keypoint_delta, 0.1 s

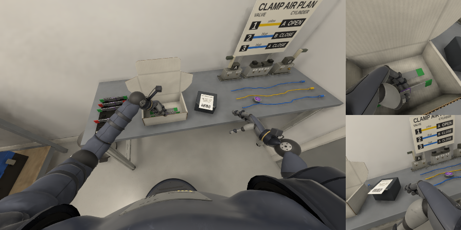R 313 507 321, -73 57 37, 33 -18 93, 96, tips 15 -12 123, 21 106 124, 4 106 125, -13 107 122, -28 104 102. L -47 556 407, 58 78 -22, 16 -37 -91, 10, tips 15 -34 124, 24 -59 126, 7 -59 125, -10 -43 56, -22 -42 51. Camera 1435, 0 81 58, 100 0 0

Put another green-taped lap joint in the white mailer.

R500500500500500500500500500 L499495501501500498499504513t500504500i500496500m500496500r500502506l501502503
